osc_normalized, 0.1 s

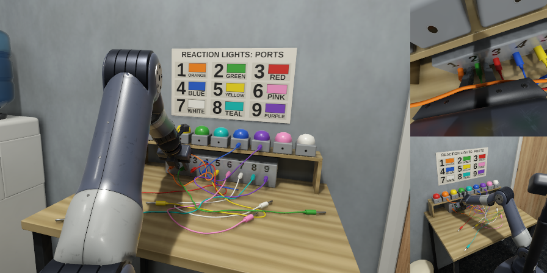R 727 132 866, 70 -1 -71, -1 -100 0, 26. Base. Camera -175 -219 1175, 94 28 -20, 29 -96 3

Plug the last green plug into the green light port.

[-0.013, -0.001, 0.001, 0.000, 0.000, 0.000, 0.51, 0.000, 0.000, 0.000]
